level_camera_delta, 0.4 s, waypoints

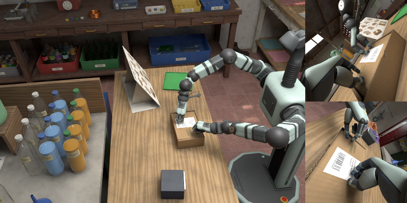R 117 1167 1183, -3 99 11, -28 10 -96, 10, tips 13 26 104, 17 46 104, 4 51 104, -11 53 102. L 185 1163 1073, -43 88 20, 80 48 -36, 3, tips 12 -28 104, 13 -52 105, 5 -37 62, -8 -34 56. Base. Camera 2069, -3 65 76, 100 5 0

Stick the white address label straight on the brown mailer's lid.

R493507501501500500511t500500500i500516503m499506503 L500509498499500499521t498521502i500500500m500501500r500500501 B500500500
